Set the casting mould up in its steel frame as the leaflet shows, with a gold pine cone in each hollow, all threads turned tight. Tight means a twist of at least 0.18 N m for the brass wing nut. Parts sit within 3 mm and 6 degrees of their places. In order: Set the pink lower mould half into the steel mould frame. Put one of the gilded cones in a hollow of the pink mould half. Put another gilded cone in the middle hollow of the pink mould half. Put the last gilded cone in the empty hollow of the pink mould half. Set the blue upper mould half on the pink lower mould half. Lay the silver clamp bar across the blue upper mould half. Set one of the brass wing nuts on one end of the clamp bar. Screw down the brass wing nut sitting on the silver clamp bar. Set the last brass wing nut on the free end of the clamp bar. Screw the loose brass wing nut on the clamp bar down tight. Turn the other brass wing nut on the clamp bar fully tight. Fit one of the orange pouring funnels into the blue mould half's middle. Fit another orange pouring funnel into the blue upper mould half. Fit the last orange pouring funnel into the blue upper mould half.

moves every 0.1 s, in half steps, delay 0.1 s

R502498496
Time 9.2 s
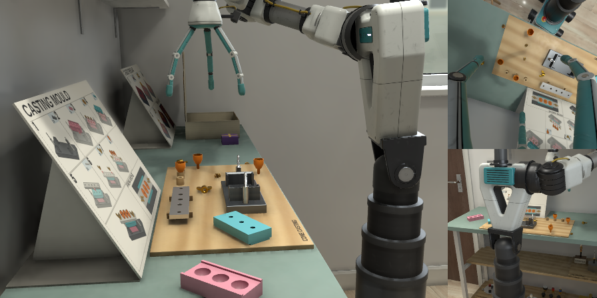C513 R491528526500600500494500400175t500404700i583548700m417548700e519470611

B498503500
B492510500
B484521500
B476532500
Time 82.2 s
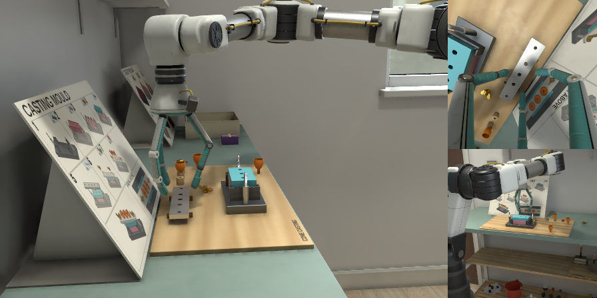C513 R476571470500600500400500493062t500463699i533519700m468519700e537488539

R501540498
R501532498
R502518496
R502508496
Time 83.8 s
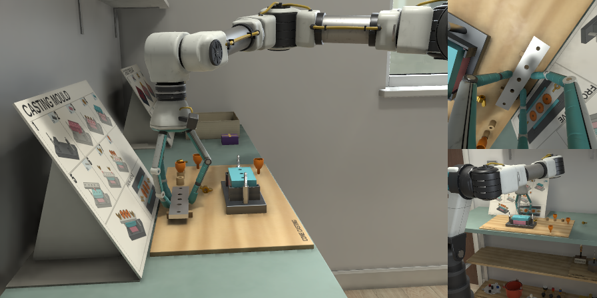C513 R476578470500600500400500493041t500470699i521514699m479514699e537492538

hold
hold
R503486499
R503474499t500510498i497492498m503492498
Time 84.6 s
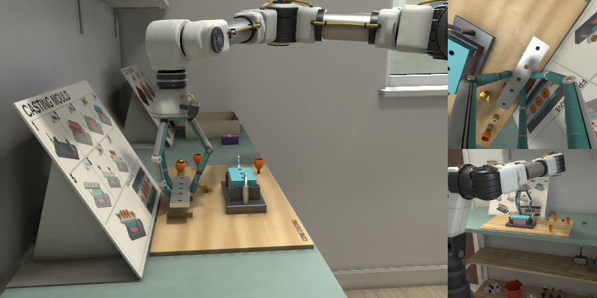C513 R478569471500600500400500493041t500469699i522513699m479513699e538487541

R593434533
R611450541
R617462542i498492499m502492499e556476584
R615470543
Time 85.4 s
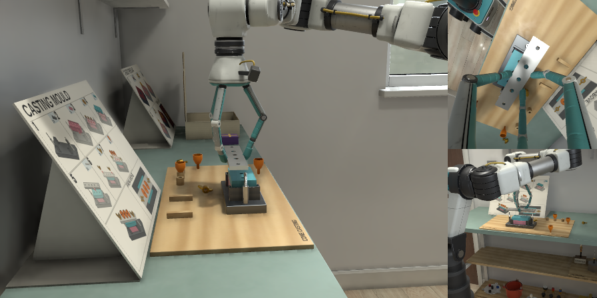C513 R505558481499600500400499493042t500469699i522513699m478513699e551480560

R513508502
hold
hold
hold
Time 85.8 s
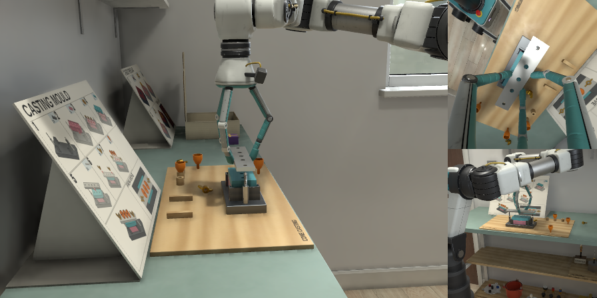C513 R507559482500600500400500493042t500469699i522513699m478513699e552481562

R504498497
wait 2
R504500497
R504504497500502500500
R503508499
R503512499
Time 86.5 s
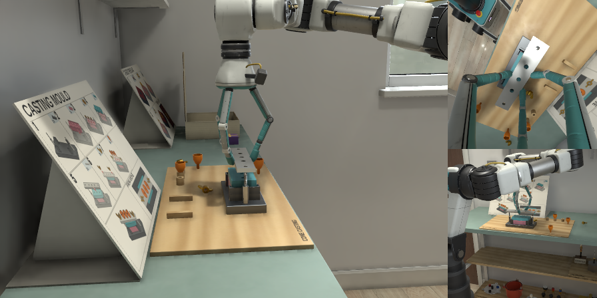C513 R508560482500600500400500494042t500469699i522513699m478513699e552481562

R503512499
R504512497
R502512496
R502512496
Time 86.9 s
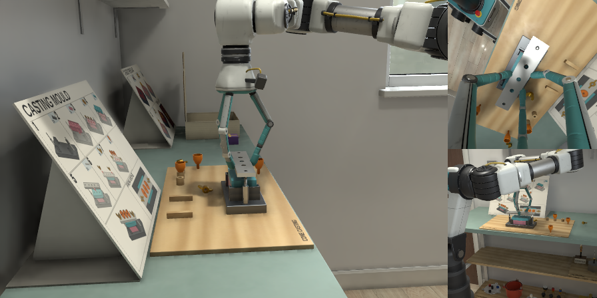C513 R508562482500600500400500494042t500469699i522513699m478513699e552483562

R501512498
R501512498
R503512499
R503512499
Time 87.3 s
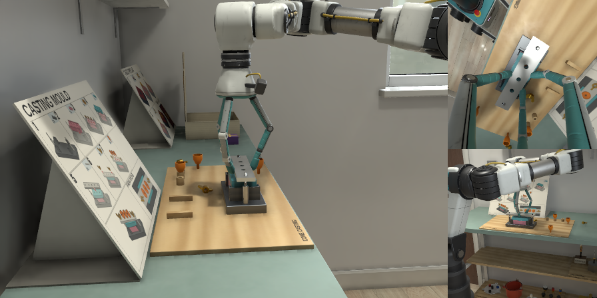C513 R508564482500600500400500494042t500469699i522513699m478513699e552484562

R504512497
R504510497
hold
R501496498
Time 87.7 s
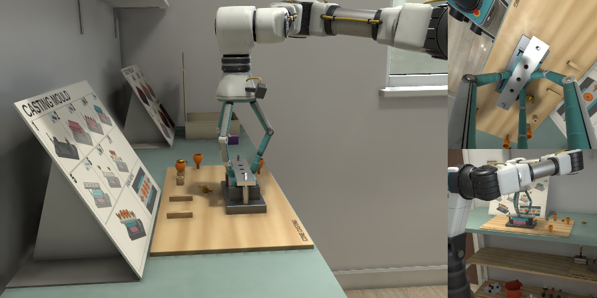C513 R508566482500600500400500494042t500469699i522513699m478513699e552485562

hold
hold
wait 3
Rt500507499i499496499m501495499
Rt500501500i500499500m500499500
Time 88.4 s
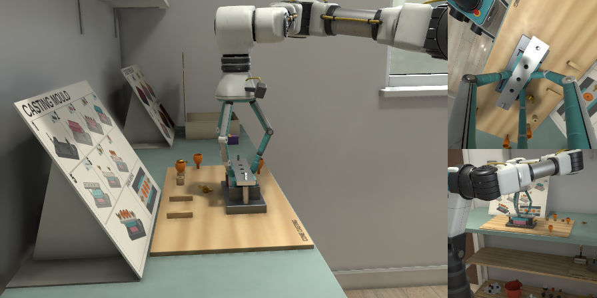C513 R508566482500600500400500494042t500469699i522513699m478513699e552485562

Rt500499500i501500500m499500500
R504498497t500499500i502501500m498501500
Rt500499500i502501500m498501500
Rt500498500i503501500m497501500
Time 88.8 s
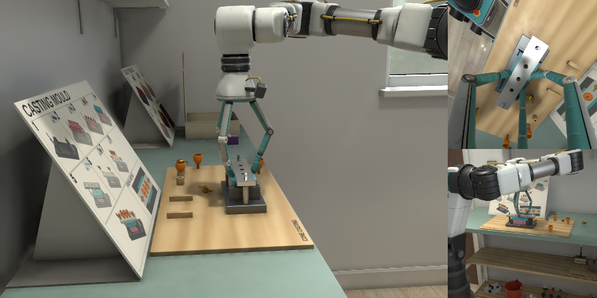C513 R508566482500600500400500494045t500467700i523514699m477514699e552485562

Rt500493499i508504500m491504500
Rt500492499i510505500m489505500
Rt500496500
Ri504502500
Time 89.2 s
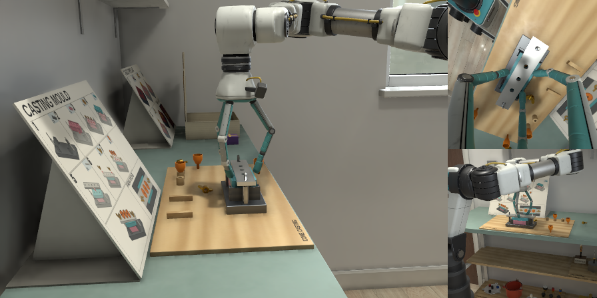C513 R508566482500600500400500494064t500459699i532519699m467519699e552485562

hold
hold
R501486498
R500474500500498500500
R495464502497484501500
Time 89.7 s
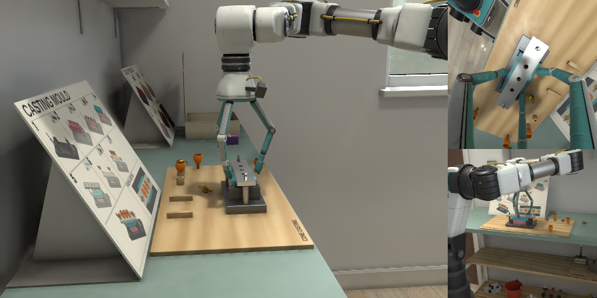C513 R508565482500600500400500494067t500460700i534520699m465520699e552485562

R488464507494468504500
R481472513490446506500
R476484518489430508500t500503500i498499500m502499500
R472492518489418510500t500508500i493496500m507496500e525518532
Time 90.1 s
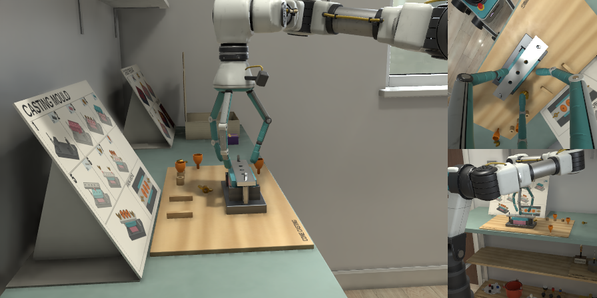C513 R506561483498600496403498476067t500460700i534520699m465520699e554484564

R471498519488414512500t500512500i490494501m510494501e527520533
R468498520486412511500t500512500i490494500m510494500e524522529
R467498522486412511500t500512500i490494500m510494500e521524525
R466498521486410511500t500512500i489494500m511494500e518524522
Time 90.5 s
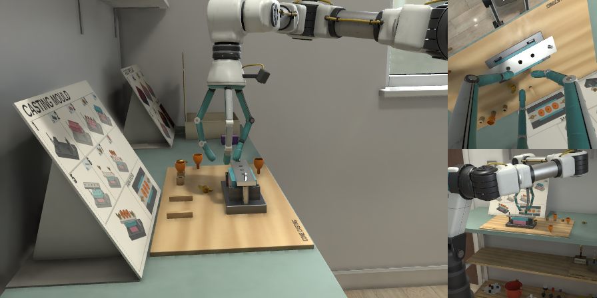C513 R500560487497599487428488432037t500476700i522513699m478513699e558487569

R466500521486410511500t500505500i491495500m510495500e516522518
R466500520485410513500t500505500i496497500m504498500e508522511
R466502520485412513500t500503499i498499499m502499499e504522506
R469506519487412514500t500507498i493496498m506496498e499524502
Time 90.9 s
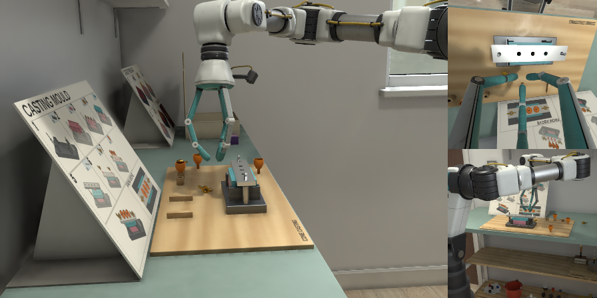C513 R495561489499597478468479408019t500484699i514508699m486508699e559490571

R470510517488414512500t500501500i498499500m502499500e496524498
R473524514489424510500t500504499i495497498m505497498e492526494
R476536513492440507500t500498501i503502501m498501501
R482542509495462506500
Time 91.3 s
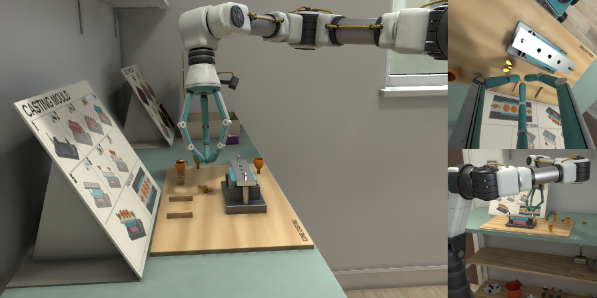C513 R491563492504596472506472404009t500488698i509505698m491505698e559493571

R491540505m497502502
R497526501499492502500
R501514498
hold
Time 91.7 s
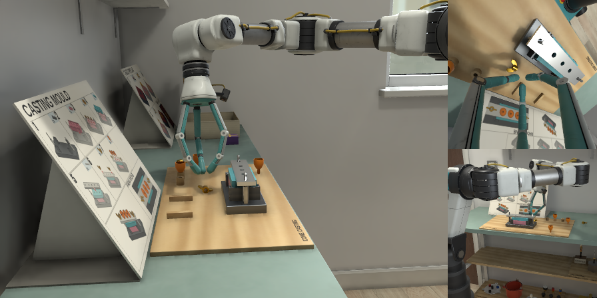C513 R489569493506596471518470406016t500486699i512507699m488507700e558497570

hold
hold
R503508504500504500500t500498500i502501500m498501500
R506522510500510500500
R508540515500514500500
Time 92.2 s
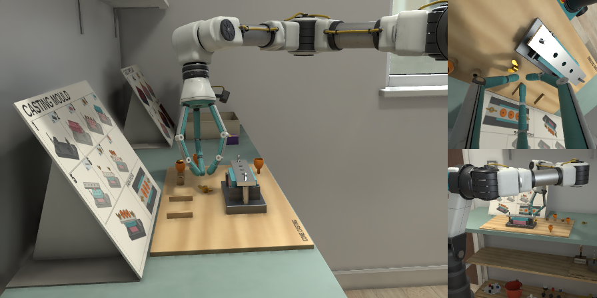C513 R489570493506596471517471406019t500484699i514508699m486508700e558497570

R510552516499516502500
R507550512501514503500
R506540507
hold
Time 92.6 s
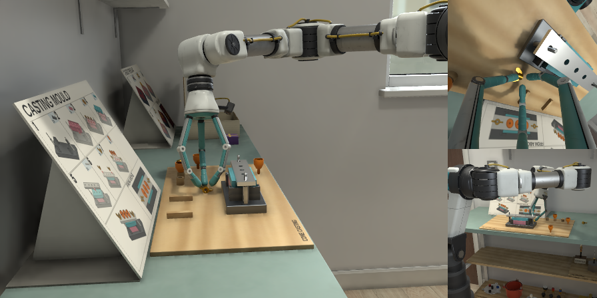C513 R490578496503596471510471405020t500484699i514508699m486508700e561501573

R503510499
R501502498500500500500
Rt500502500i498499500m503498500
Rt500504501i496498501m505497500
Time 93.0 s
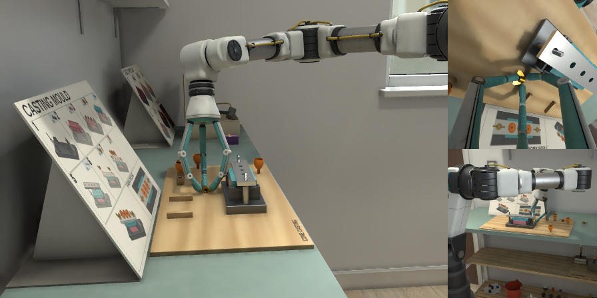C513 R490579496502596471509471405019t500485699i514508699m486508700e561502573

Ri496498500
Rt500504501i495497500m505497500
Rt500503499i495497498m505497498
Rt500506497i491494496m510494496
hold
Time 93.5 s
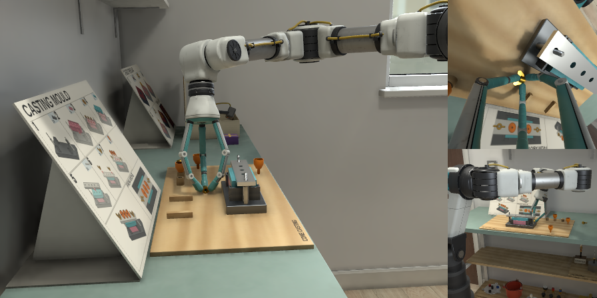C513 R490579496502596471509471405012t500488700i512507700m489506700e561502573

Rm508495496
hold
hold
R499494502
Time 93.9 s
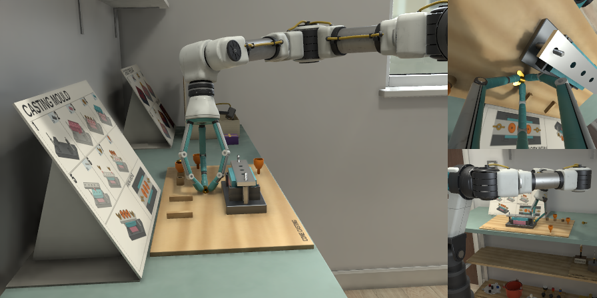C513 R490580496502596471509471405011t500488699i511506699m490506699e561502573

R493492510
R480492524
R470494535
R470498535e494496495
